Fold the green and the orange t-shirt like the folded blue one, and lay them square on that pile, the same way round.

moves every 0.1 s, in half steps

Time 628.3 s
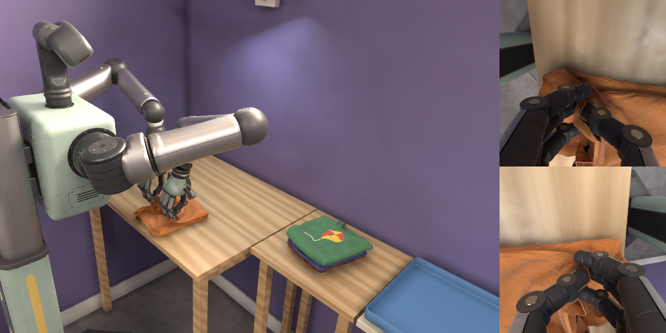C526 R451685526482598494430483431000t500497643i523500644m500514649r477500644e510586480 L427684552493598483573517567000t500506644i523500644m500488648r477499644e383586612

R495512494 L492506493502500499500
R493514495501500497500 L491508491
R492514493 L491508491501500497500
R492514493502500499500 L491508491501500497500
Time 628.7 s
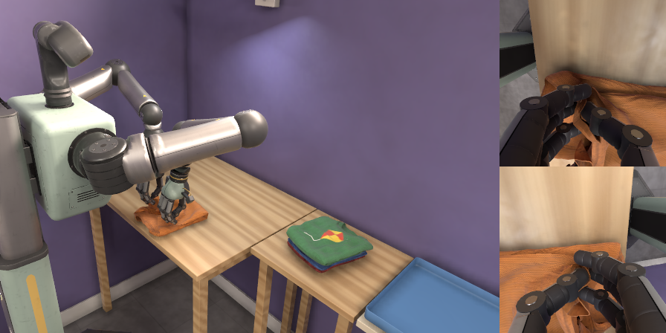C526 R450688525483598495429484431000t500497643i523500644m500514649r477500644e510588481 L425686550495598483573515567000t500506644i523500644m500488648r477499644e383587612

R492512493 L489508492
R492510493502500499500 L491508491502500499500
R495508494 L492506493
R495506494501500497500 L493502495
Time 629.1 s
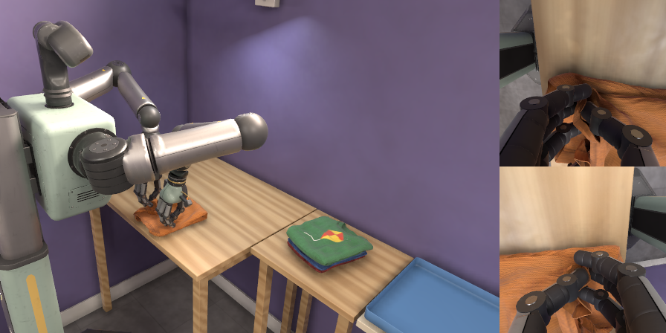C526 R449690524484599496429486431000t500497643i523500644m500514649r477500644e510590481 L424688549495599484573514567000t500506644i523500644m500488648r477499644e384588612

R495502494t500505497i500502500m500488496r500502500 L495500494t500494496i500498500m500510496r500499500
R494500496t500499500i500505502m500491497r500505502 L495500494t500499499i500495501m500507497r500496501
R496498496t500491501i500510502m500497498r500510502 L495500494t500507501i500489502m500501498r500490502
R496498496t500494502i500506502m500494498r500506502 L496500496t500504501i500493502m500503498r500493502
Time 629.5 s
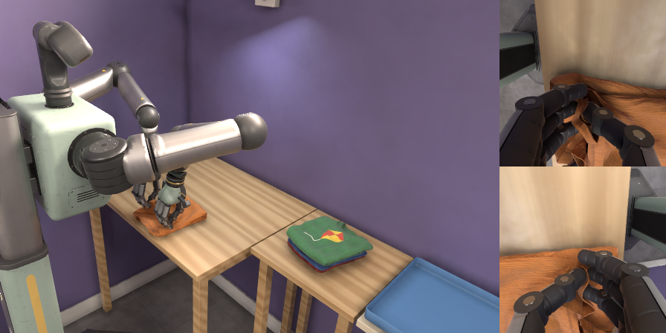C526 R448691523484599496429486431001t500493644i523506646m500512648r477506646e510590482 L423688548495599484573514567003t500509644i523494645m500489647r477493646e384588612

R496500496t500491501i500507501m500498498r500507501 L496500496t500507502i500492502m500499499r500491502
R496500496499500503500t500495501i500503501m500499499r500503501 L496498496t500505501i500497501m500500499r500497501
R496498496t500494500i500505500m500504499r500505500 L496498496t500508500i500494500m500496499r500495500
R496498497t500499500i500502500m500502500r500502500 L496498497498500501500t500502500i500498500m500499500r500499500
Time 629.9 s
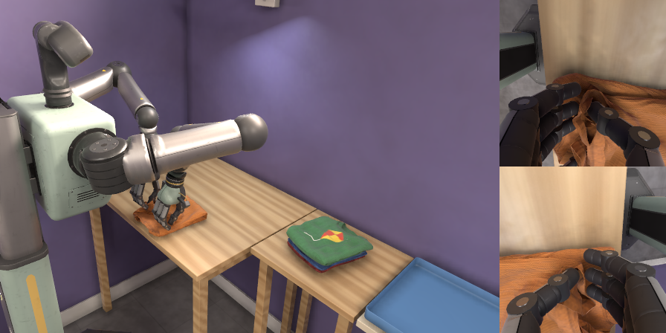C526 R447691522483598496429485431007t500486645i523511646m500511646r477511647e510591481 L422688547495599484573515567010t500515645i523488646m500488646r477487647e384588612

R496500496t500496500i500505500m500505500r500504500 L496500496t500503500i500496500m500496501r500496500
R496500496498500501500t500499500i500502500m500502500r500502500 L496500496t500501500r500498500
R496500496t500495500i500505500m500505500r500505500 L496500496499500503500t500504500i500494500m500495500r500495500
R494498496498500501500t500498500i500501500m500502500r500502500 L496498496t500501500i500499500m500499500r500499500
